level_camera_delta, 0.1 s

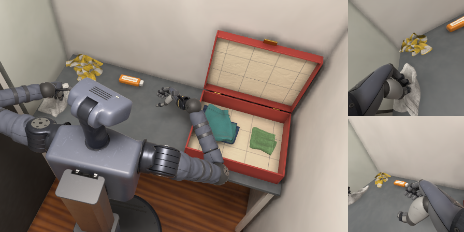R 14 1291 942, -76 64 4, 5 0 100, 47, tips 15 16 124, 21 78 125, 4 78 125, -12 78 121, -27 80 110. L -482 1382 996, 1 100 -1, 12 -1 -99, 0, tips 15 -40 125, 20 -52 126, 4 -53 126, -13 -47 122, -27 -49 110. Base. Camera 1484, 6 83 55, 100 -7 0

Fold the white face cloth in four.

R500500500500500500501t500500500i500500500m500500500l500500500 L510479506500504500500t505465483i499521490m501510495r500500500l500500500 B500500500
